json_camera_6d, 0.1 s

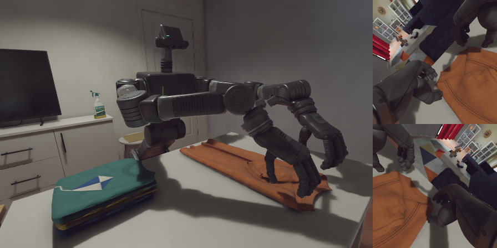R 237 137 393, 11 96 26, 77 8 -64, 42, tips 15 18 125, 21 75 125, 4 76 125, -13 76 122, -28 78 109. L 371 106 483, 1 98 19, -29 -18 94, 42, tips 15 -18 124, 21 -75 125, 4 -75 125, -13 -76 121, -28 -77 109. Base. Camera 293, -7 -97 -22
{"right": {"position": [0.237, 0.137, 0.393], "rotation": [0.631, -0.267, 0.729, 0.768, 0.080, -0.635], "gripper": 0.042, "thumb": [0.015, 0.018, 0.125], "index": [0.021, 0.075, 0.125], "middle": [0.004, 0.076, 0.125], "ring": [-0.013, 0.076, 0.122], "little": [-0.028, 0.078, 0.109]}, "left": {"position": [0.371, 0.106, 0.483], "rotation": [-0.956, 0.070, -0.283, -0.291, -0.180, 0.940], "gripper": 0.042, "thumb": [0.015, -0.018, 0.124], "index": [0.021, -0.075, 0.125], "middle": [0.004, -0.075, 0.125], "ring": [-0.013, -0.076, 0.121], "little": [-0.028, -0.077, 0.109]}, "base": [0.000, 0.000, 0.000]}

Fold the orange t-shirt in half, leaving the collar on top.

{"right": {"position": [0.238, 0.156, 0.398], "rotation": [0.632, -0.281, 0.722, 0.765, 0.075, -0.640], "gripper": 0.043, "thumb": [0.015, 0.018, 0.124], "index": [0.021, 0.076, 0.125], "middle": [0.004, 0.076, 0.125], "ring": [-0.013, 0.076, 0.121], "little": [-0.027, 0.078, 0.109]}, "left": {"position": [0.371, 0.126, 0.489], "rotation": [-0.948, 0.060, -0.314, -0.319, -0.173, 0.932], "gripper": 0.042, "thumb": [0.015, -0.018, 0.124], "index": [0.021, -0.075, 0.125], "middle": [0.004, -0.075, 0.125], "ring": [-0.013, -0.076, 0.121], "little": [-0.028, -0.077, 0.109]}, "base": [0.000, 0.000, 0.000]}
